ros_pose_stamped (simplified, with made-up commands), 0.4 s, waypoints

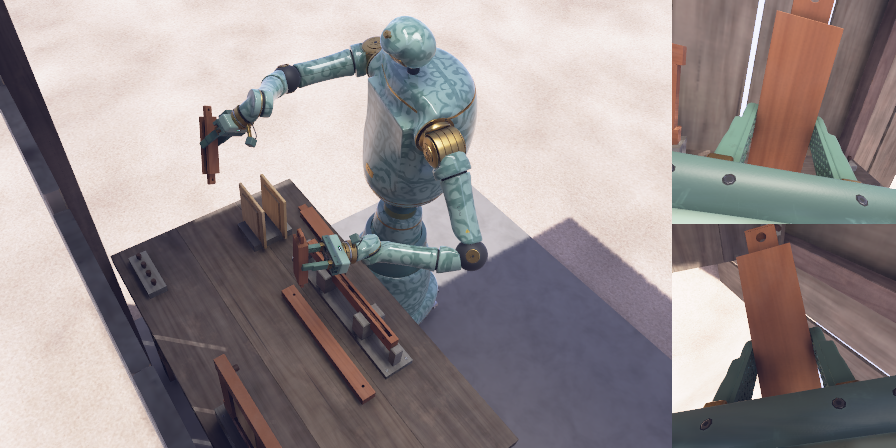R 653 -72 1215, 72 -17 -67, 65 50 58, 50. L 504 351 1107, 98 0 19, 0 -100 1, 49. Base. Camera 818 1295 2388, -26 -61 -75, -93 35 4
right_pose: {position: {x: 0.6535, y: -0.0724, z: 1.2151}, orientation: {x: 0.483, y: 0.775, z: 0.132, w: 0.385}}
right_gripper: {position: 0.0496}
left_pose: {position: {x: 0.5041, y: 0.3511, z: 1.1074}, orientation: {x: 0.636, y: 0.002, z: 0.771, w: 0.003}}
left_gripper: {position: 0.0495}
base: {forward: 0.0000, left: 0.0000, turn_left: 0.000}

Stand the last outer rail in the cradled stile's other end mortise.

right_pose: {position: {x: 0.6527, y: -0.0727, z: 1.2160}, orientation: {x: 0.482, y: 0.775, z: 0.131, w: 0.387}}
right_gripper: {position: 0.0394}
left_pose: {position: {x: 0.5042, y: 0.3510, z: 1.1081}, orientation: {x: 0.636, y: 0.002, z: 0.772, w: 0.003}}
left_gripper: {position: 0.0393}
base: {forward: -0.0472, left: 0.0557, turn_left: 0.136}
